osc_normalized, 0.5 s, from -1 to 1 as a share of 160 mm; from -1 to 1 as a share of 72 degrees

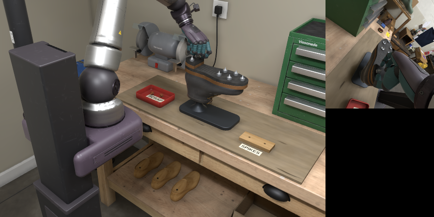R 560 0 239, -1 0 -100, -4 -100 0, 15, tips 17 26 106, 17 68 107, 6 44 70, -10 40 62, -21 39 57. Base. Camera -453 -669 727, 66 55 -51, 65 -76 1

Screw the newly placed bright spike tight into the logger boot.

[0.008, -0.013, -0.003, 0.000, -0.001, 0.509, 0.69, 0.000, 0.000, 0.000, 0.000, 0.000, 0.000, 0.001, -0.001, 0.011, 0.000, -0.002, 0.016, -0.003, 0.001, 0.006, 0.000, 0.000, 0.000]
